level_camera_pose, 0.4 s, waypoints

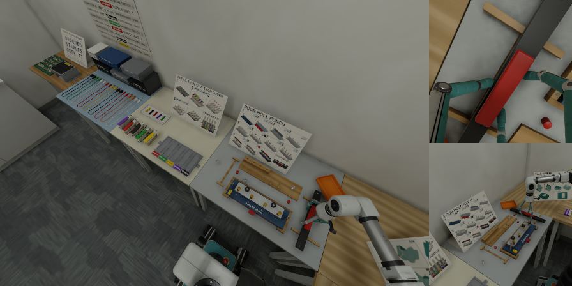R 512 1021 163, 0 100 0, -84 0 54, 61, tips 0 -19 200, 39 25 200, -39 24 200. Base. Camera 1046, -1 85 53, 100 1 0
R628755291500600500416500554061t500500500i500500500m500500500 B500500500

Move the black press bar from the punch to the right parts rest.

R628755291500600500416500554062t500499500i501501500m499501500
